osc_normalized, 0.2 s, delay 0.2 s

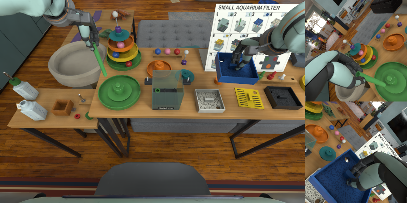R 432 -271 232, 0 0 -100, 100 -1 0, 7, tips 14 28 105, 20 49 105, 6 47 104. L 452 178 290, 0 1 -100, -100 8 0, 7, tips 13 -29 105, 20 -50 105, 6 -48 105. Base. Head 0 54. Camera 83 0 543, 55 0 -83, 0 -100 0

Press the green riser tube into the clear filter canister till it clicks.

[-0.001, -0.002, 0.000, 0.000, 0.000, 0.000, 1.00, 0.000, 0.000, 0.000, 0.000, 0.000, 0.000, 0.001, 0.008, 0.002, 0.054, -0.273, 0.057, 0.000, 0.000, 0.000, 1.00, 0.000, 0.000, 0.000, 0.000, 0.000, 0.000, 0.000, 0.000, 0.000, 0.000, 0.000, 0.000, 0.000, 0.000]
